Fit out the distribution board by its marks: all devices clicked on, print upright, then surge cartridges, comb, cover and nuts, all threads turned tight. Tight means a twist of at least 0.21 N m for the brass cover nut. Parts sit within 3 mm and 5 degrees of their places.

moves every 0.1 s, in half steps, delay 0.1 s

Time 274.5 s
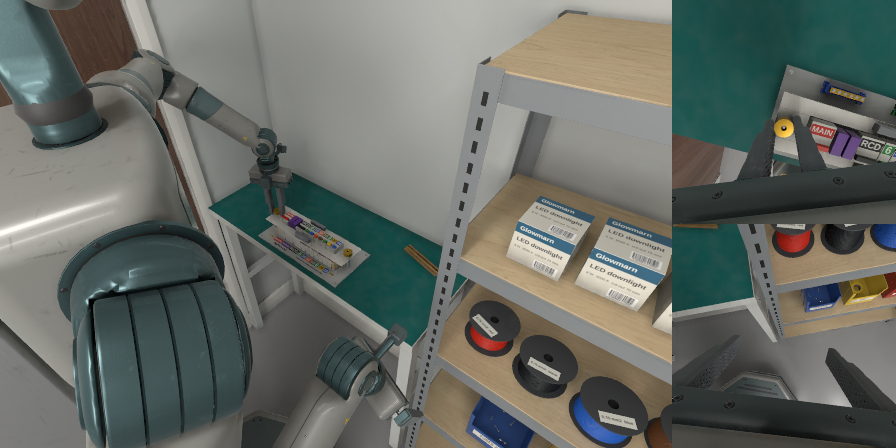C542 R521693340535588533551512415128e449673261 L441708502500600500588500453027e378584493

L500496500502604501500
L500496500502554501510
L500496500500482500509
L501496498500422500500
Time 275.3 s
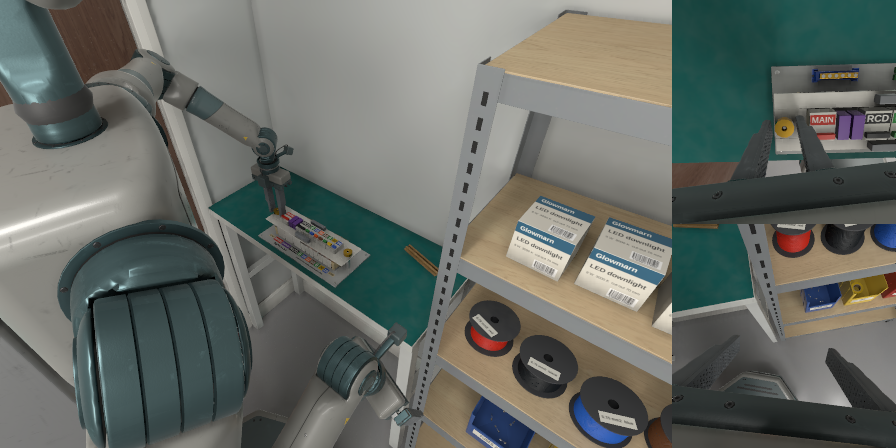C542 R521693340535588533551512415128e449672261 L441708502500600500591500459036e378584493

L499498497500354500500
L501498498500354500500
L499498497500354500500
L499498497500354500500e502500501
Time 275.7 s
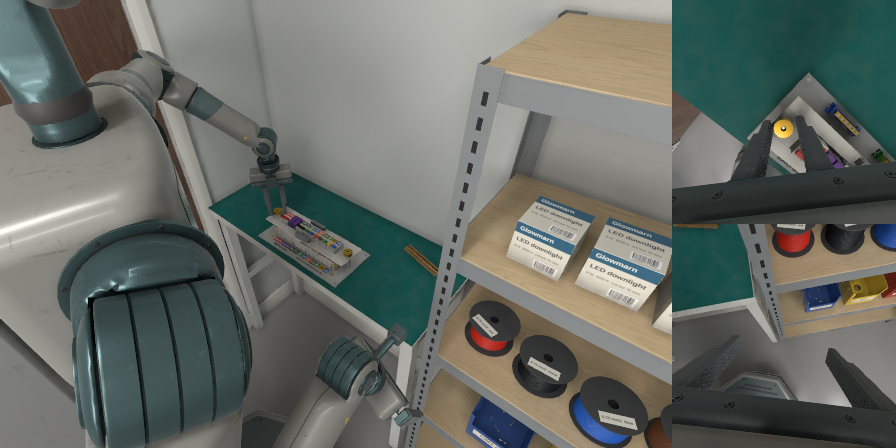C542 R521693340535588533551512415128e449672261 L441708502500600500594500535036e377585493

L499498497500354500500
L499496497500354500500
L499496497500356500500
L499496497500356500500
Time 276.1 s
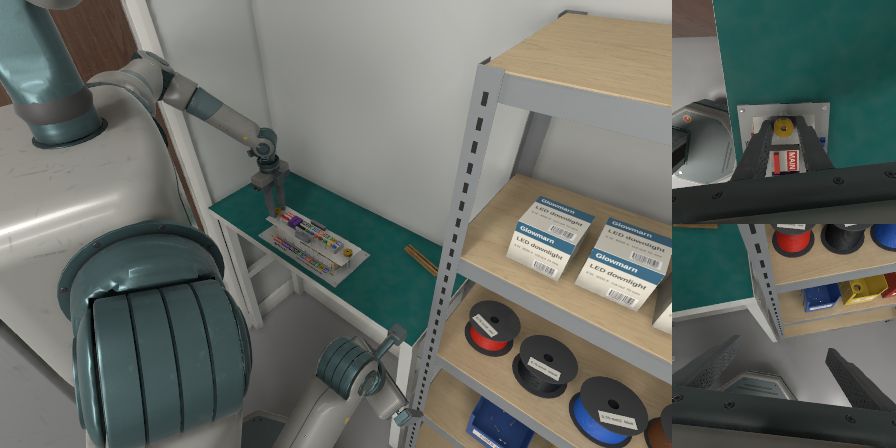C542 R521693340535588533551512415128e449673261 L441708502500600500541500591036e377585492

L499498497500356500500
L499498497500354500500
L499498497500354500500
L499498497500354500500e502500501
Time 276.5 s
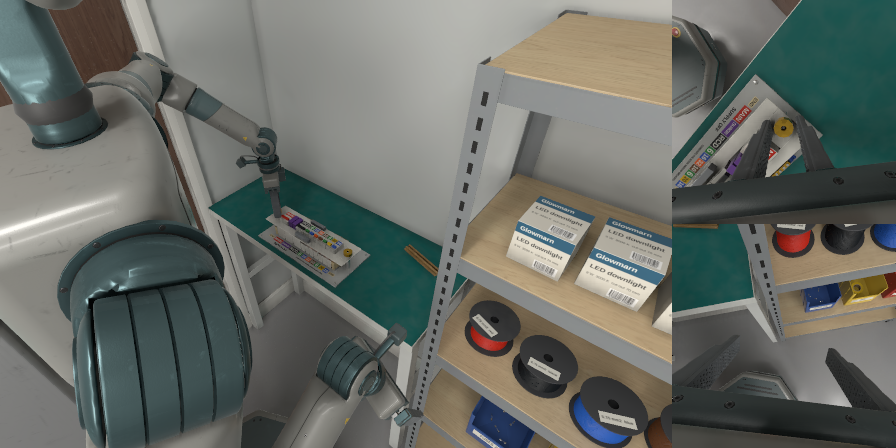C542 R521693340535588533551512415128e449673261 L441708502500600500474500597036e376586492

L501496498500354500500
L501496498500354500500
L501496498500356500500
L499498497500356500500
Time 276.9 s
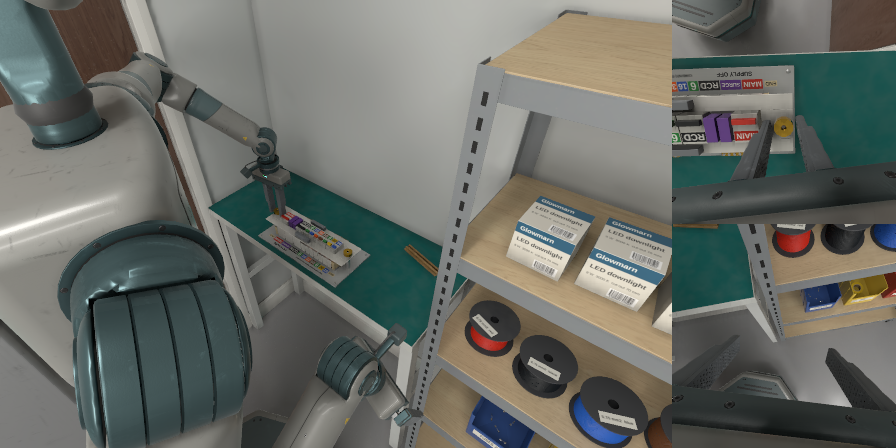C542 R521693340535588533551512415128e449673261 L441708502500600500409501541036e376586492

L499498497500356500500
L499498497500362500500
L499498497499398502500
L499498497499440502500
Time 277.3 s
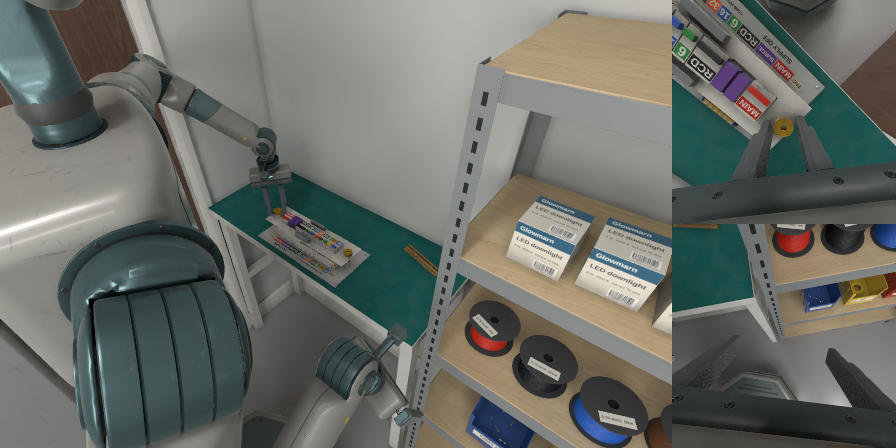C542 R521693340535588533551512415128e449673261 L441708502501600500403500475036e376586492

hold
hold
hold
hold
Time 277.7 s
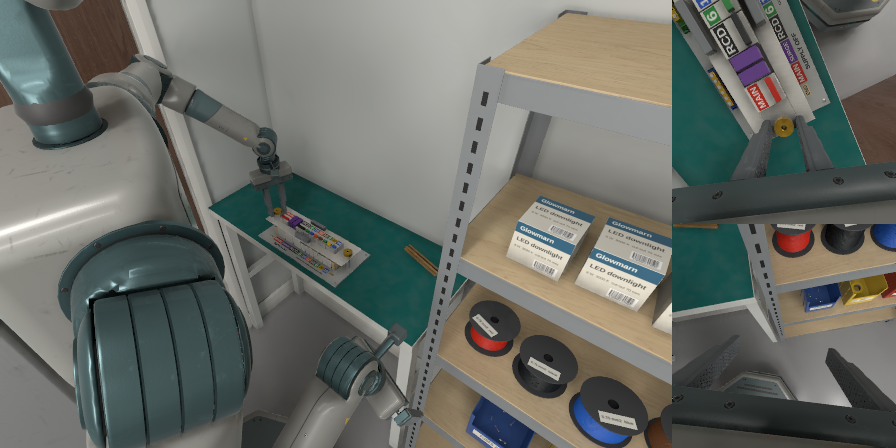C542 R521693340535588533551512415128e449673261 L441708502500600499413500451036e376587492

L501496498503544499477
L501496498503588499500e507496503
L499496497501626498500
L499496497500640500500
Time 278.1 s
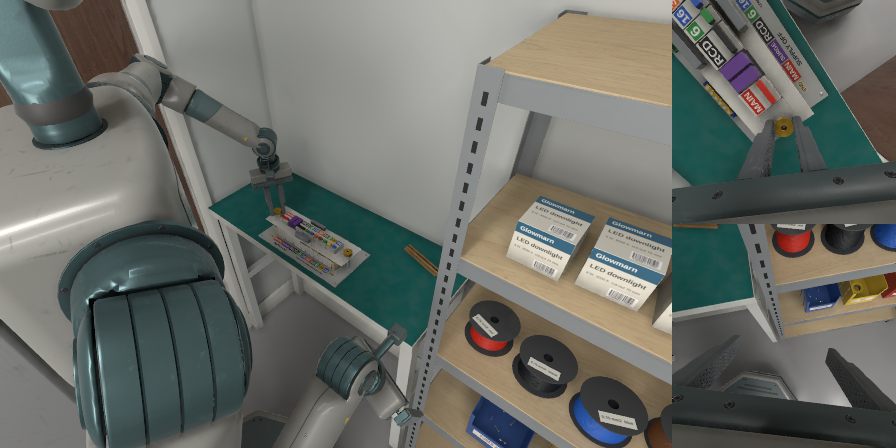C542 R521693340535588533551512415128e449673261 L441708502500600500401500483027e376586492

L499496497500644500500
L499496497500646500500
L499496497500646500500
L499496497500648500500
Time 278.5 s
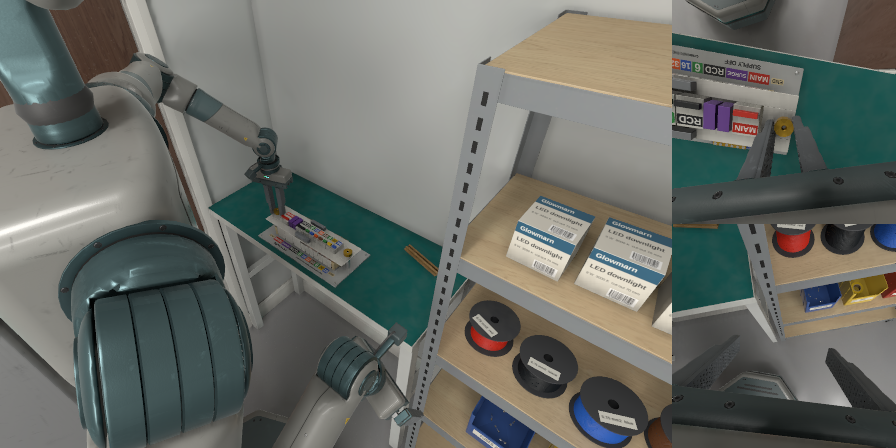C542 R521693340535588533551512415128e449673261 L441708502500600500413500549027e376586492

L499496497500648500500e507496503
L499496497500648500500
L499496497500646500500
L499496497500646500500
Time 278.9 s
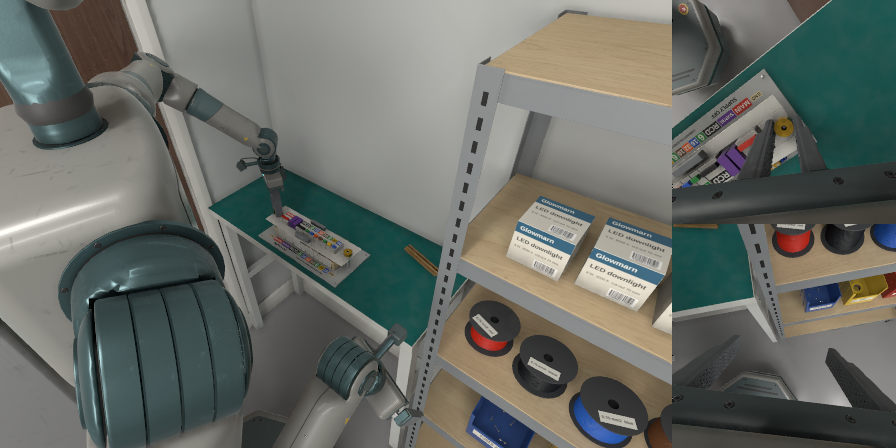C542 R521693340535588533551512415128e449673261 L441708502500600500474500597027e377586492

L499496497500646500500
L498496499500648500500
L498496499500648500500e506496502
L498496499500642500500
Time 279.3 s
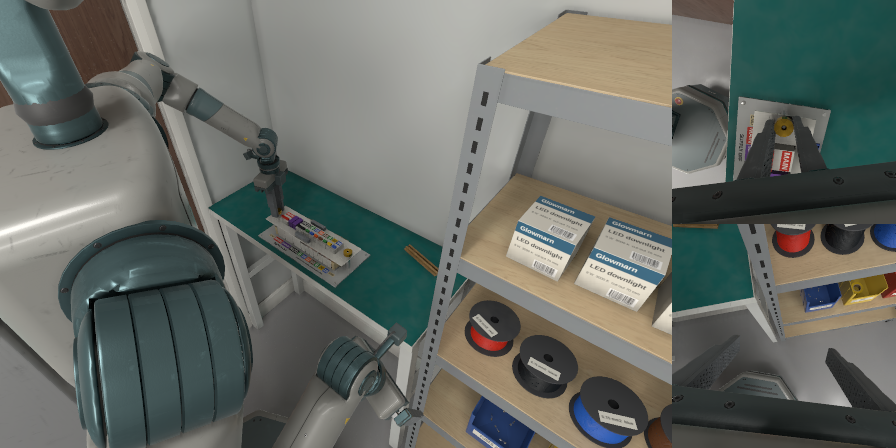C542 R521693340535588533551512415128e449673261 L441708502500600500551500586027e377586492

L498496499500618500500
L498496499500590500500
L498496499500568500500
L498496499500558500500
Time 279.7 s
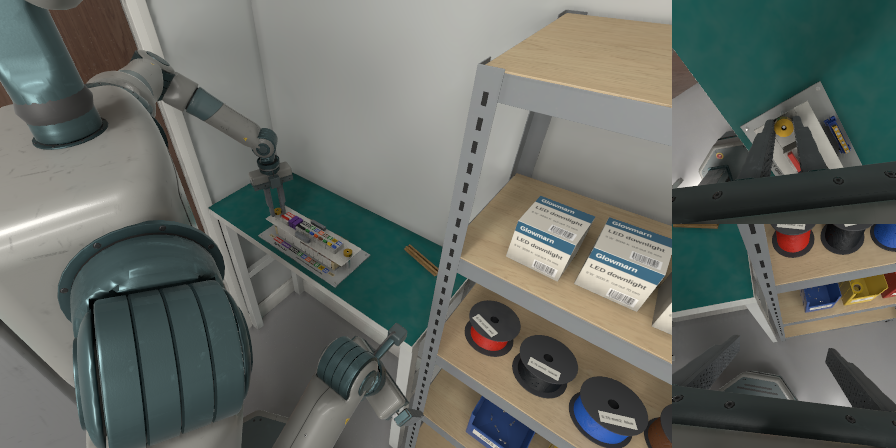C542 R521693340535588533551512415128e449673261 L441708502500600500593500536027e377585493

L498496499500554500500
L498496499500552500500
L500496500500552500500
L500496500500550500500
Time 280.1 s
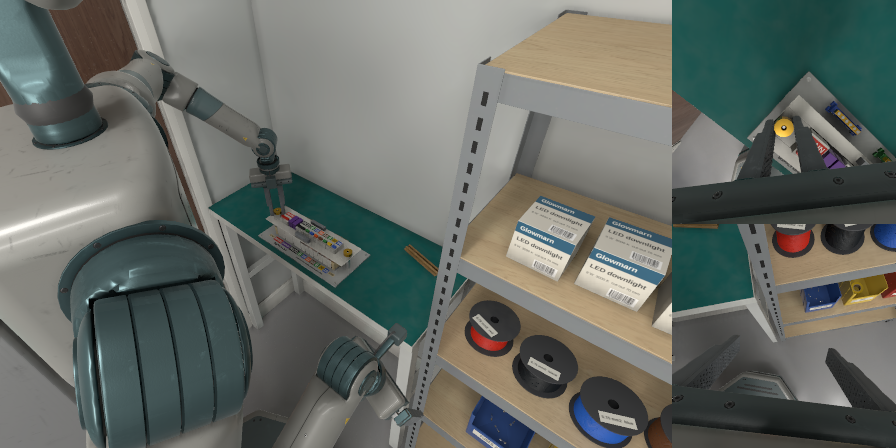C542 R521693340535588533551512415128e449673261 L441708502500600500599500512027e377585493

L501496498500542500500
L500496496500532500500
L500496496500524500500
L500496496500520500500
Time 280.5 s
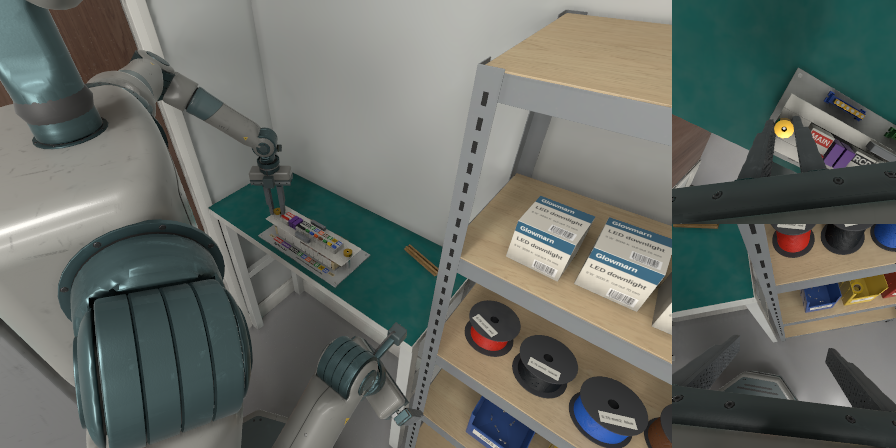C542 R521693340535588533551512415128e449673261 L441708502500600500599500490026e377585493

L499496497500520500500
L499496497500520500500
L499496497500520500500
L499496497500520500500
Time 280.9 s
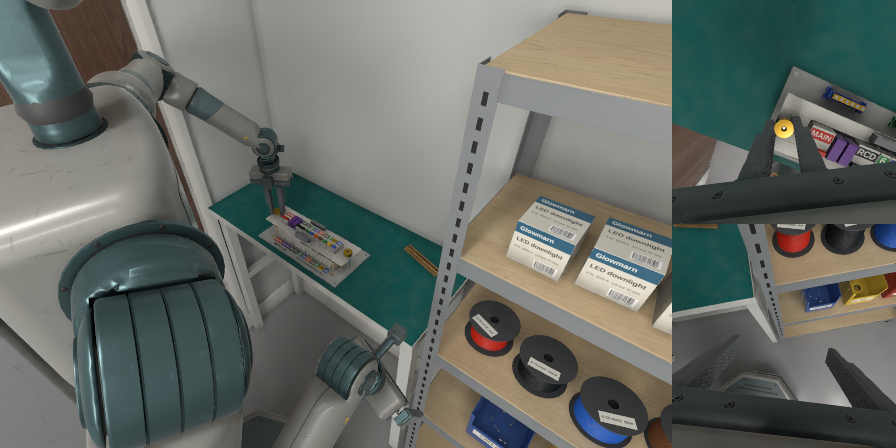C542 R521693340535588533551512415128e449673261 L441708502500600500598500480026e377585493

L499496497502520501500
L499496497502520501500
L499496497500520500500
L499498497500496500500
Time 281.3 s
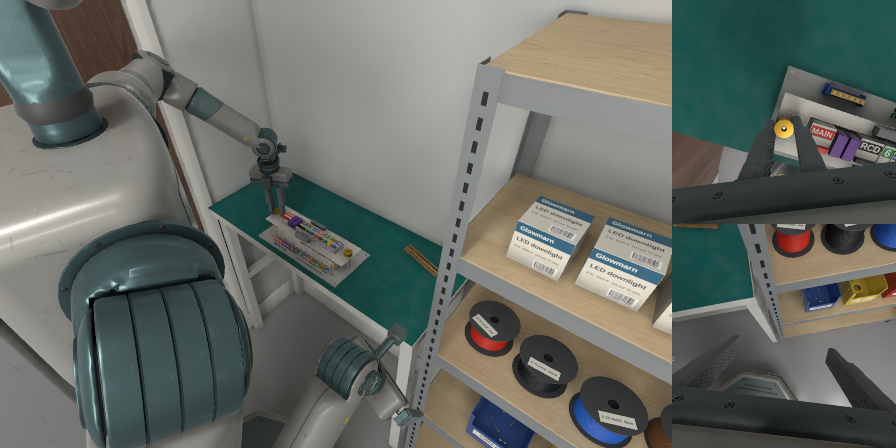C542 R521693340535588533551512415128e449673261 L441708502500600500596500471026e377585493

hold
hold
hold
hold
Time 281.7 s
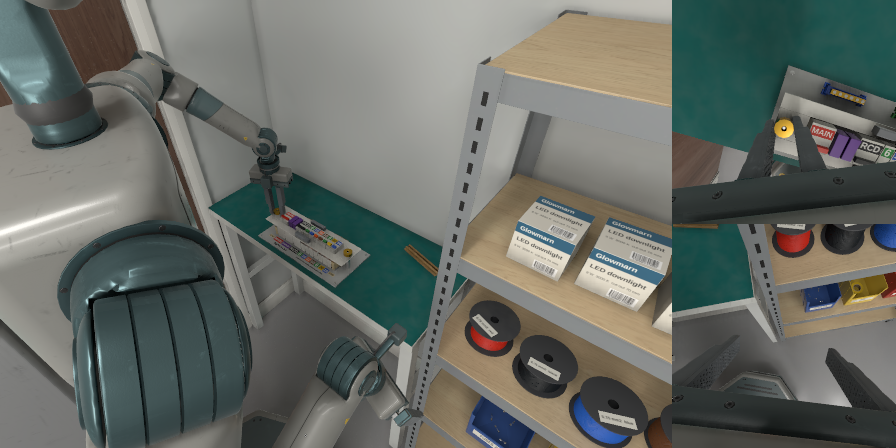C542 R521693340535588533551512415128e449673261 L441708502500600500597500474026e377585493

L499498497500498500510
hold
L499498497500498500500
hold
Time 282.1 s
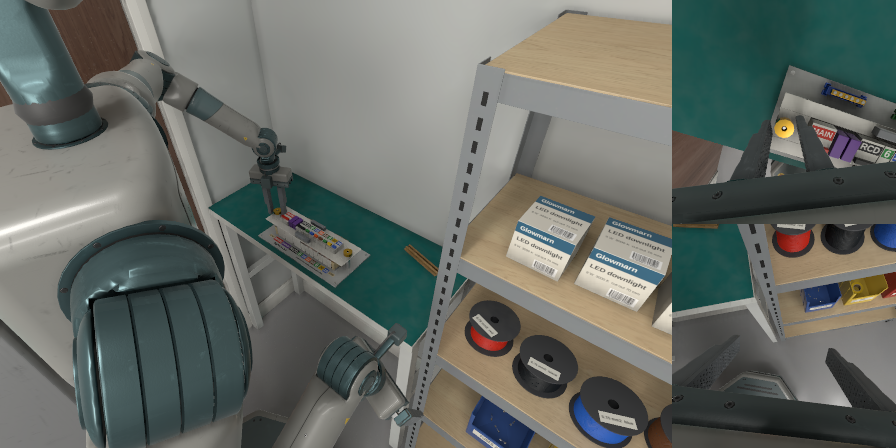C542 R521693340535588533551512415128e449673261 L441709502500600500597500475036e377585493

L501492498
L501484498
L501474498
L501466496
L509460488500496500500
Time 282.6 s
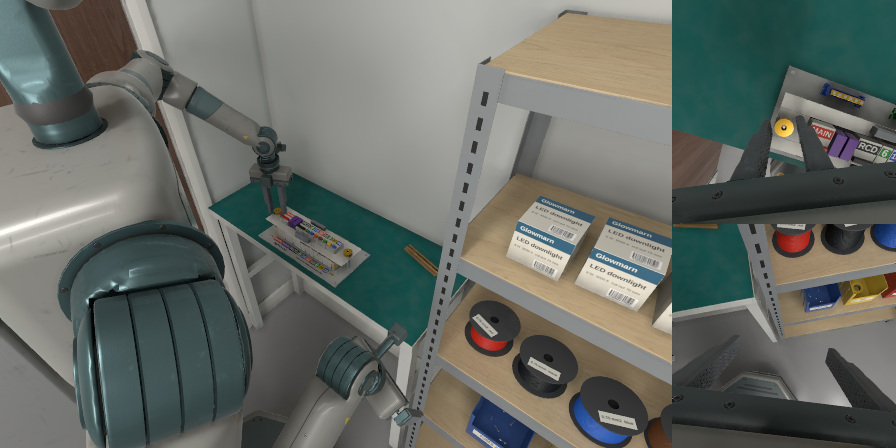C542 R521693340535588533551512415128e449673261 L441706502500600500597500475036e376584492

L526456471500492500500
L550458450500486500500
L580470429500478500500
L602484410500472500500
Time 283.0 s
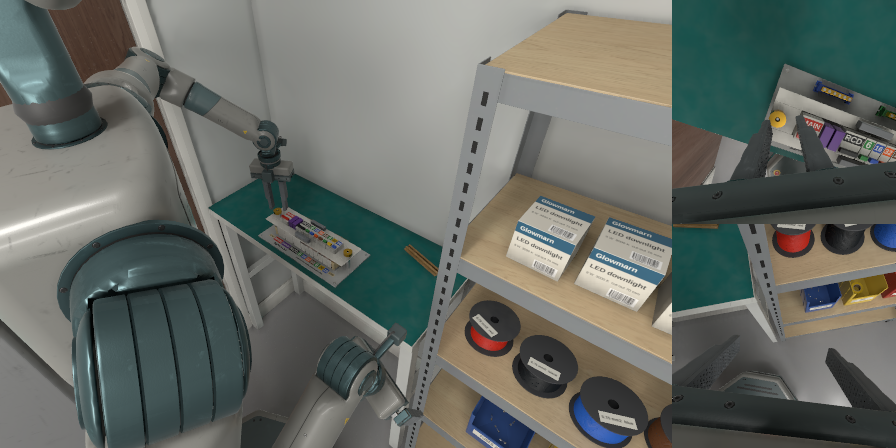C542 R521693340535588533551512415128e449673261 L444701499500600500598500479036e376583493

L615494398500466500500e597536515
L620496391500464500500
L620496389500464500500
L623496388500464500500
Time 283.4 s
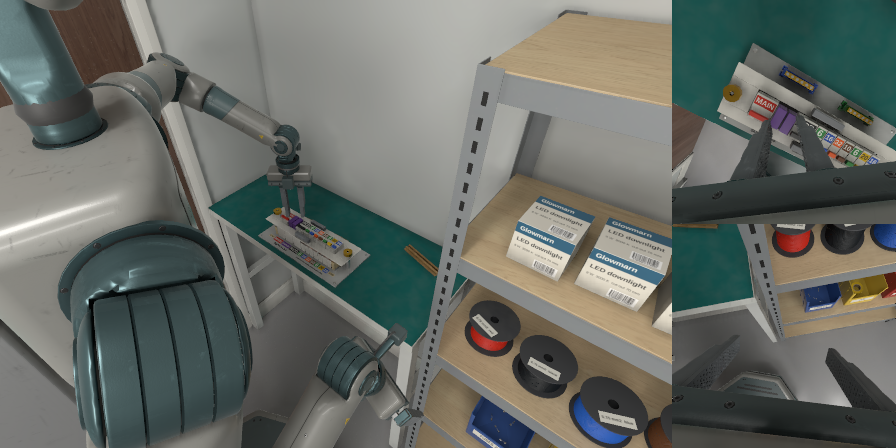C542 R521693340535588533551512415128e449673261 L463699483500600500600500498036e393590495

L624496386500464500500
L623498388500464500500
L621498387501464498500e635544480
L614498395501466498500
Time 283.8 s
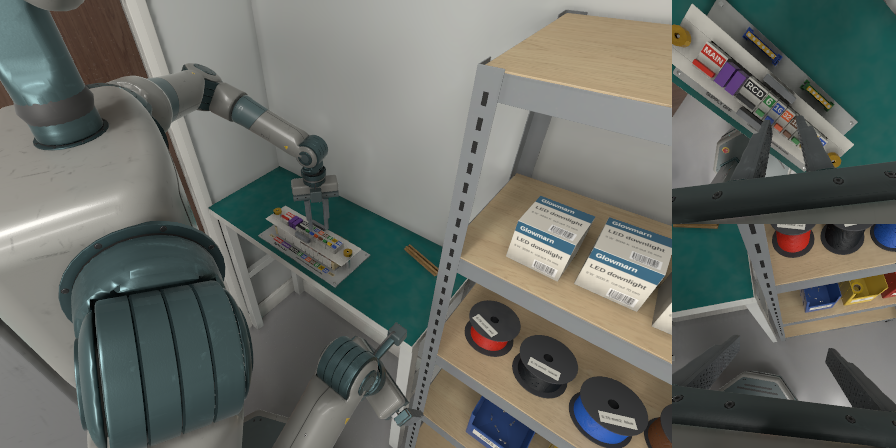C542 R521693340535588533551512415128e449673261 L482699466499600500599501517036e414597494

L599500407501470498500
L576506428500478500500
L550514452500486500500
L527522474500492500500
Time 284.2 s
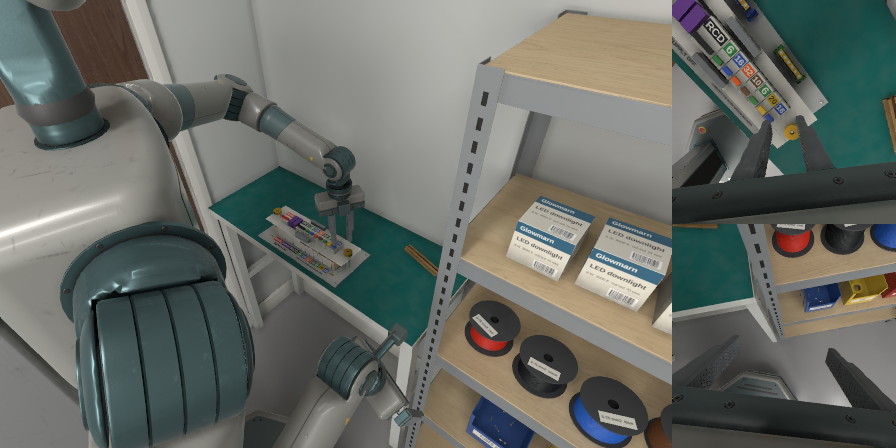C542 R521693340535588533551512415128e449673261 L498700452500600500595500532036e429603490

L511530487
L504534495
L501532496
L499526497
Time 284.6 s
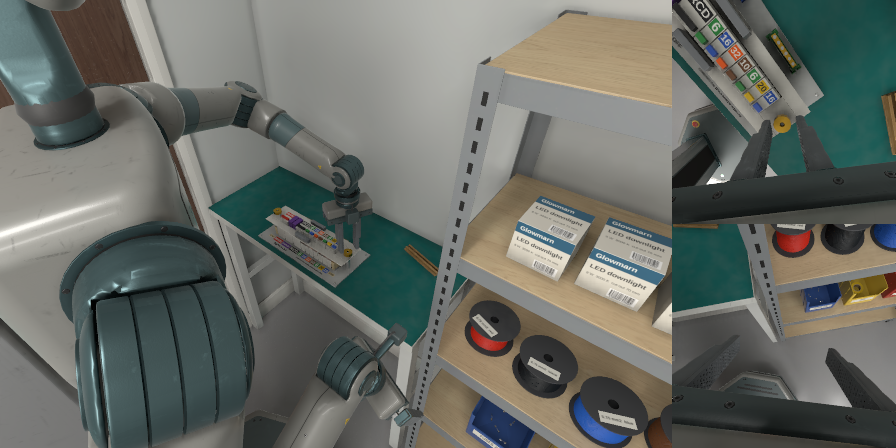C542 R521693340535588533551512415128e449673261 L500704450499600500594501535036e432605488

L499518497
L499510497501500498477
hold
hold
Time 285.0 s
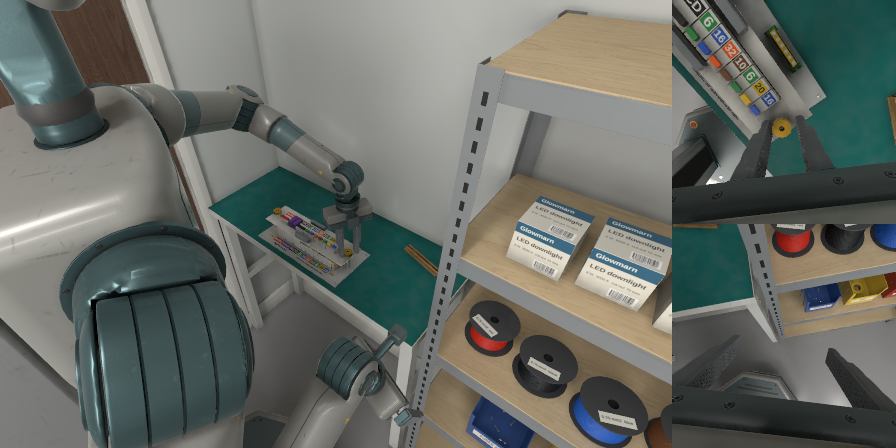C542 R521693340535588533551512415128e449673261 L499708449499600500594501535027e432607487

hold
hold
hold
hold
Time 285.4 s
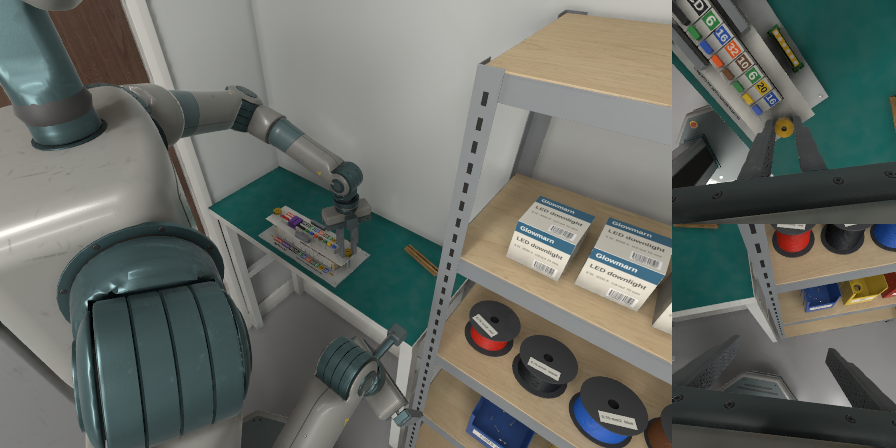C542 R521693340535588533551512415128e449673261 L499708449499600500594501535026e432607487

L506500502501514498500
L506500502501530498500
L506500502501542498500
L506500502501546498500
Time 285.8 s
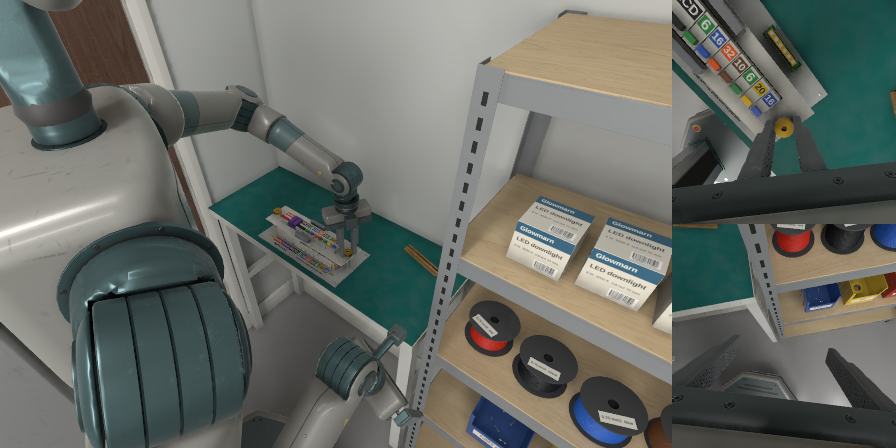C542 R521693340535588533551512415128e449673261 L499708449499600500596501527026e432607487

L504500501501540498500
L504500501501532498500
L504500501501526498500
L504500500501522498500
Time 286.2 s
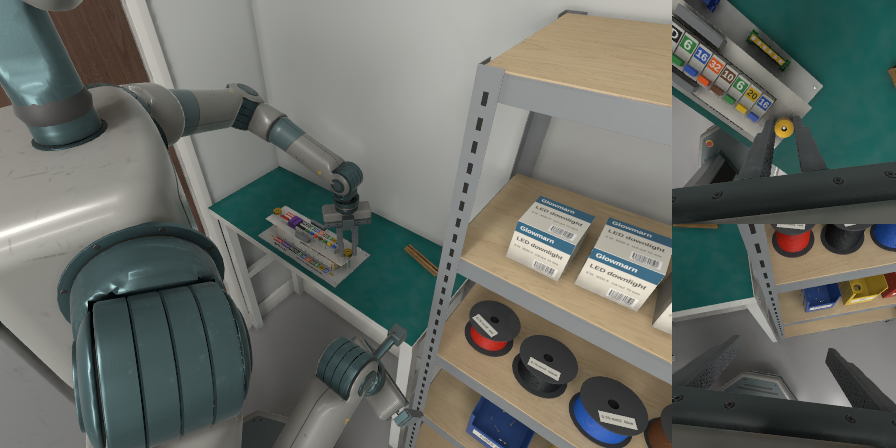C542 R521693340535588533551512415128e449673261 L499708449499600500600501507027e432606488

L504498500501520498500
L504498500501520498500
L504498500501520498500
L504498501501518498500
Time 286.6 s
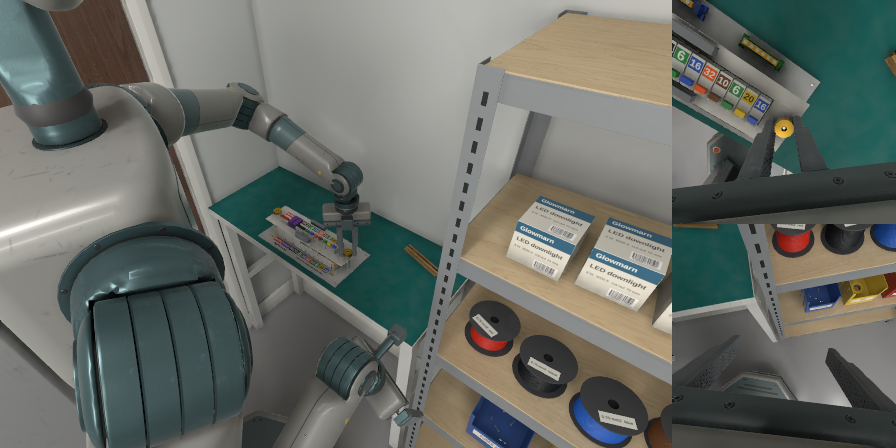C542 R521693340535588533551512415128e449673261 L499708449500600499600500498027e433605488

L504498501501518498500
L504498501501518498500
L504498500501518498500
L504498500501520498500
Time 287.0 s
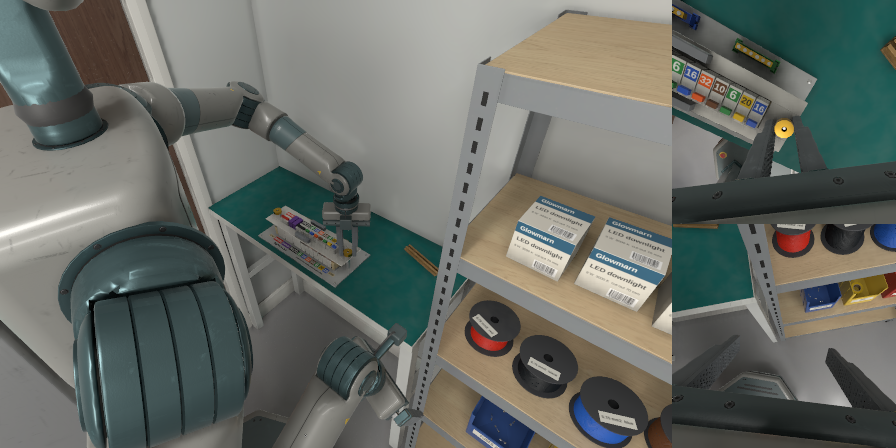C542 R521693340535588533551512415128e449673261 L500708450500600499599500490027e433605488

L504498500501528498500e511490500
L504498500501536498500
L504498500500544500500
L503498499500548500500
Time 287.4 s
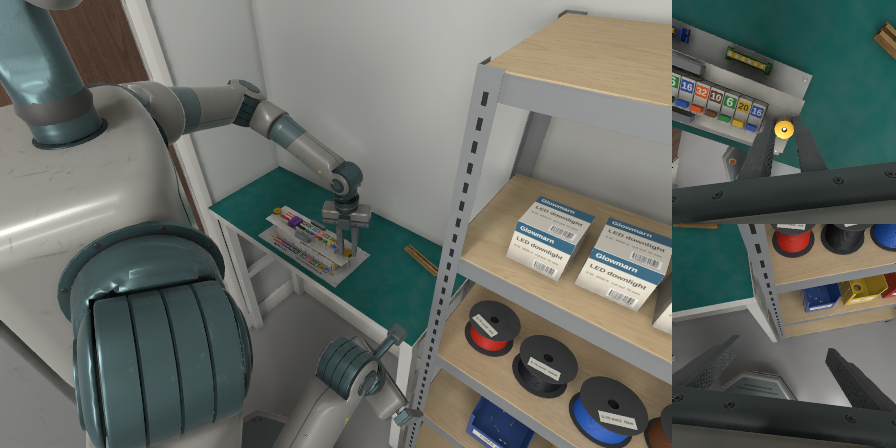C542 R521693340535588533551512415128e449673261 L500708450500600500596500473026e434603488

L503498497500542500500
L503498499501534498500
L499498497500488500500
L499498497500480500500
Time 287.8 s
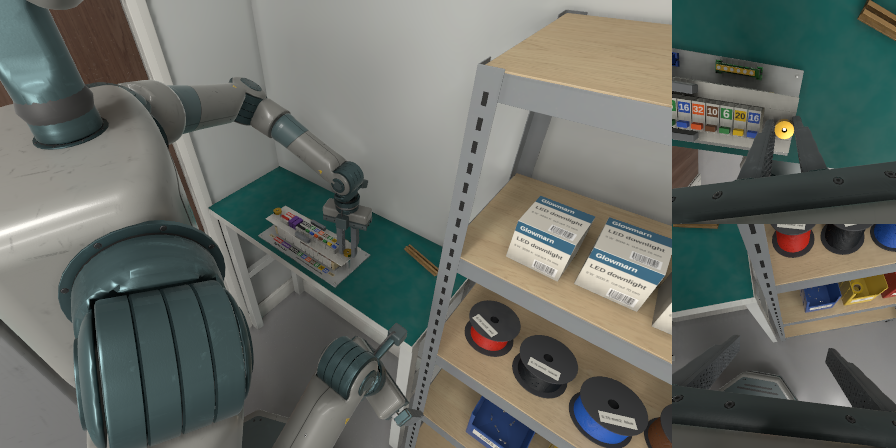C542 R521693340535588533551512415128e449673261 L500708450500600500591500458027e435603488

hold
hold
hold
L499498497500498500510
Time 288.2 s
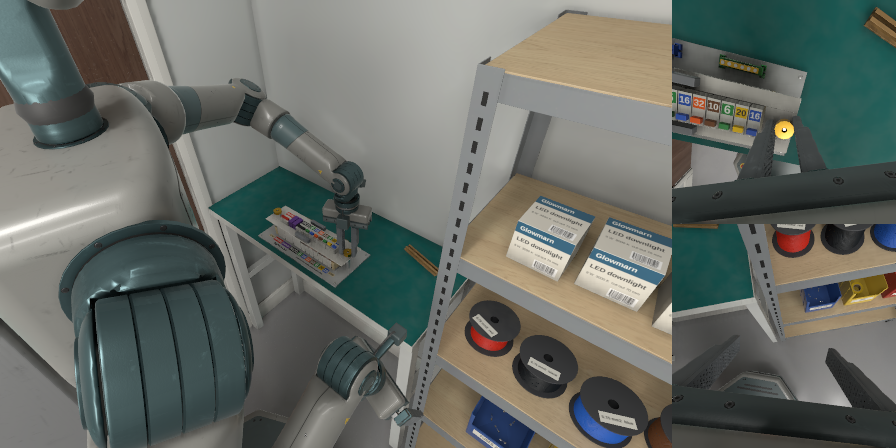C542 R521693340535588533551512415128e449673261 L500708450499600499594500466026e434603488

hold
hold
hold
L499492497
L499484497
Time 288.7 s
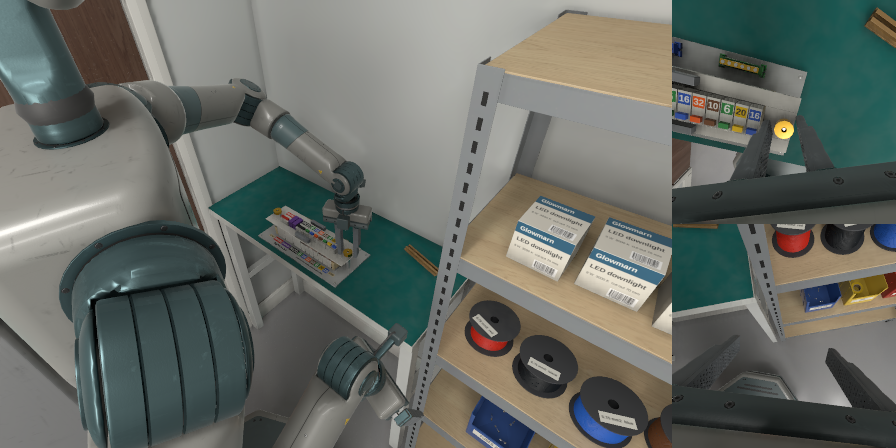C542 R521693340535588533551512415128e449673261 L500708450499600499594500467036e434603488

L499474497
L496466494
L492448488
L487422482
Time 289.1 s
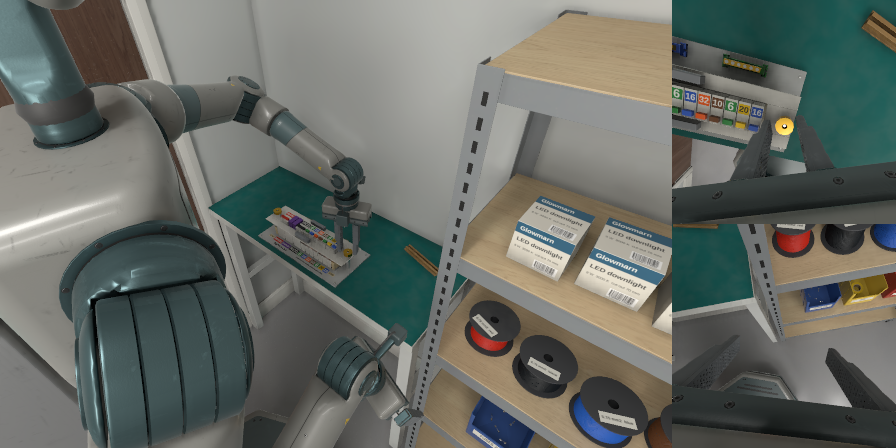C542 R521693340535588533551512415128e449673261 L499703449499600499594500467036e433601489

L481392476
L478370473
L473362469e483430522
L474364471
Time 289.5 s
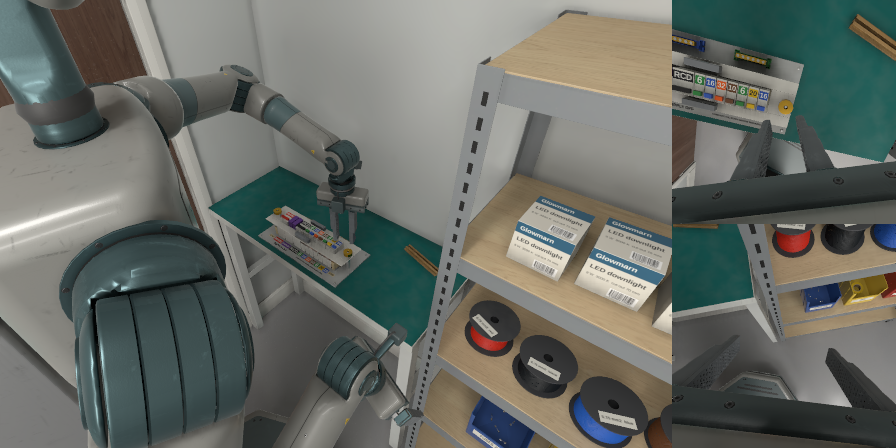C542 R521693340535588533551512415128e449672261 L496686446500600499594500467036e430593492

L477382475500500500540
L482410480499500502540
L488442487499500502540
L495468492499500502537
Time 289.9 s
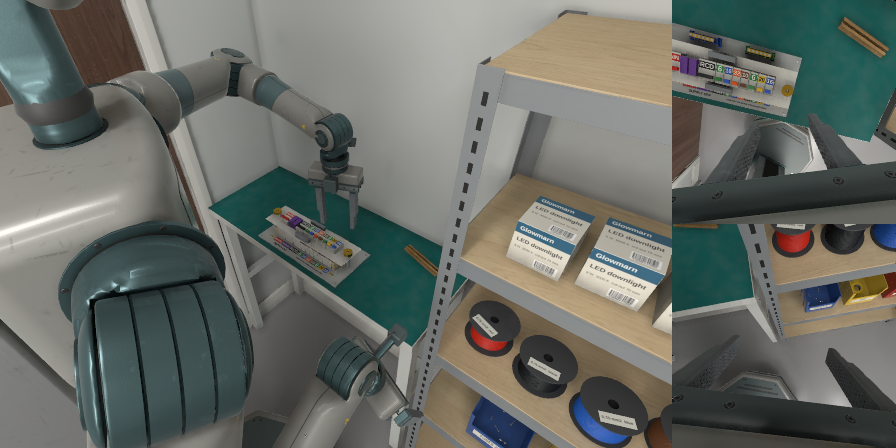C542 R521693340535588533551512415128e449673261 L494671443500600499594500467081e428586494

hold
hold
hold
hold
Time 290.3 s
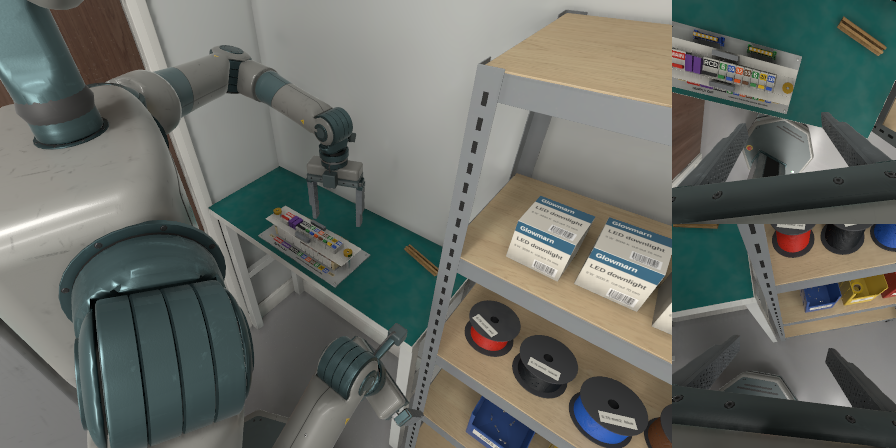C542 R521693340535588533551512415128e449673261 L493668442499600499594500467109e428584494

hold
hold
hold
hold
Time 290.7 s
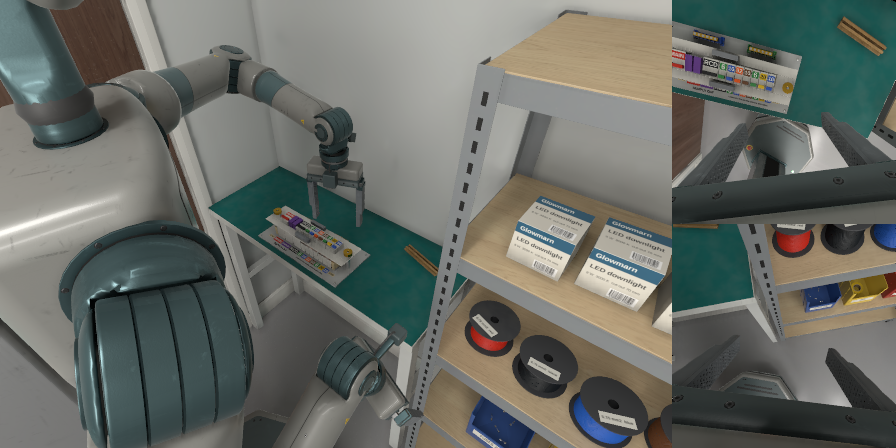C542 R521693340535588533551512415128e449673261 L493668442499600499594500467109e429584494

hold
hold
hold
hold
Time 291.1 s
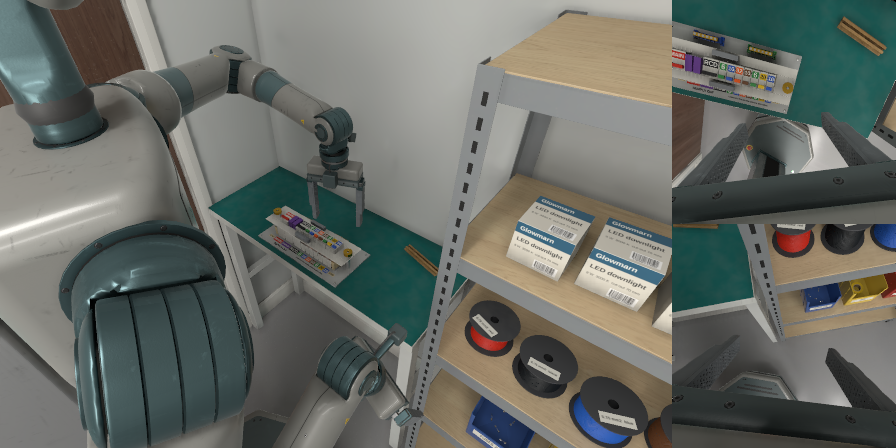C542 R521693340535588533551512415128e449673261 L493668442499600499594500467109e429584494

done
